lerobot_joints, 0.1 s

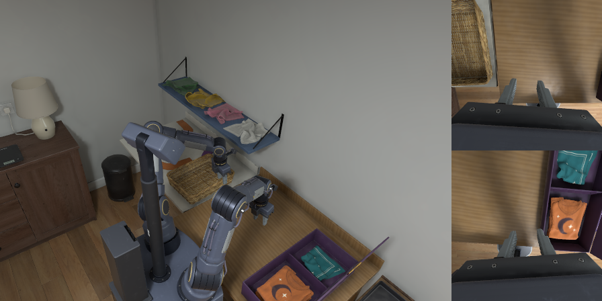R joints -53 23 -34 105 -11 56 14, 427 -100 321, 13 0 -99, 18 -98 3, 40. L joints 41 29 62 102 -51 71 32, 465 230 302, 13 0 -99, -8 -100 -1, 40. Torso joints 585. Base. Camera -348 -774 1445, 51 62 -60, 79 -61 4
{"right_j1.pos": -52.5, "right_j2.pos": 22.6, "right_j3.pos": -34.4, "right_j4.pos": 105.0, "right_j5.pos": -10.8, "right_j6.pos": 56.1, "right_j7.pos": 14.4, "right_grip.pos": 36, "left_j1.pos": 40.8, "left_j2.pos": 29.3, "left_j3.pos": 61.6, "left_j4.pos": 102.1, "left_j5.pos": -50.9, "left_j6.pos": 70.5, "left_j7.pos": 32.4, "left_grip.pos": 36, "t1.pos": 585.1, "forward.pos": 0.0, "left.pos": 0.0, "turn_left.pos": 0.0}

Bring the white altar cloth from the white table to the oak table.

{"right_j1.pos": -52.4, "right_j2.pos": 22.6, "right_j3.pos": -34.4, "right_j4.pos": 105.0, "right_j5.pos": -10.7, "right_j6.pos": 56.0, "right_j7.pos": 14.2, "right_grip.pos": 36, "left_j1.pos": 40.5, "left_j2.pos": 29.4, "left_j3.pos": 61.6, "left_j4.pos": 102.0, "left_j5.pos": -50.9, "left_j6.pos": 70.7, "left_j7.pos": 32.6, "left_grip.pos": 36, "t1.pos": 585.1, "forward.pos": -0.5, "left.pos": 45.4, "turn_left.pos": 0.0}
